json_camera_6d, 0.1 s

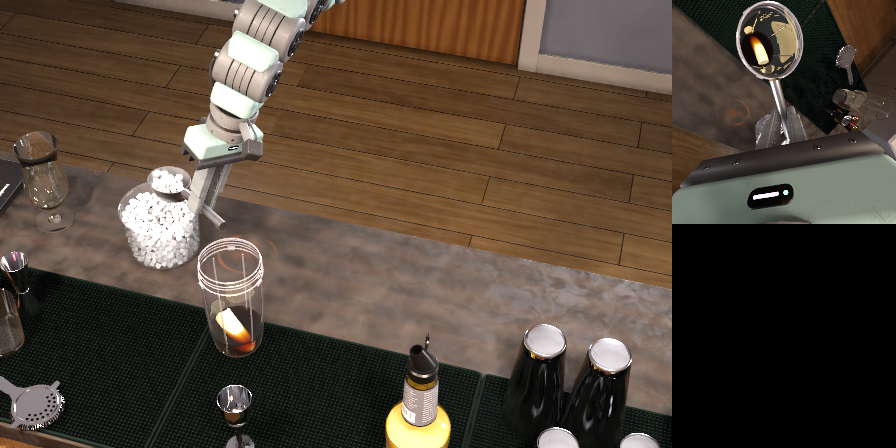R -208 -33 1645, -34 73 60, -72 21 -66, 14. Base. Camera 1361, -1 -72 -70
{"arm": {"position": [-0.208, -0.033, 1.645], "rotation": [0.603, 0.653, -0.457, -0.724, 0.208, -0.658], "gripper": 0.014}, "base": [0.000, 0.000, 0.000]}

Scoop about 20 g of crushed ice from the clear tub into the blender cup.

{"arm": {"position": [-0.183, -0.028, 1.598], "rotation": [0.657, 0.549, -0.517, -0.711, 0.224, -0.667], "gripper": 0.000}, "base": [0.000, 0.000, 0.000]}
